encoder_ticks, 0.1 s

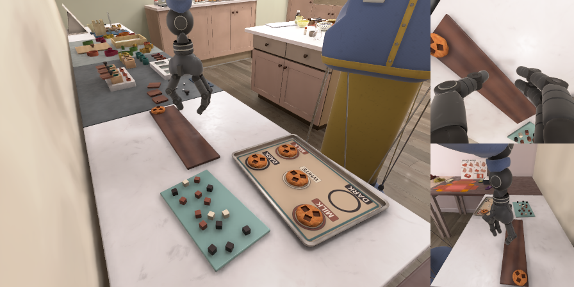R joints 113 60 -122 114 -74 5 27, 667 -423 854, 0 1 -100, -41 91 1, 56, tips 0 -40 177, 15 38 178, -15 39 178. Torso joints 620. Camera 1164 144 1219, -60 -55 -58, -66 75 -5
3331,2731,660,3342,1205,2110,2355,56,0,-40,177,15,38,178,-15,39,178,620

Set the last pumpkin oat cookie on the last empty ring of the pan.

3344,2766,644,3303,1195,2110,2282,56,0,-40,177,15,39,178,-15,39,178,620
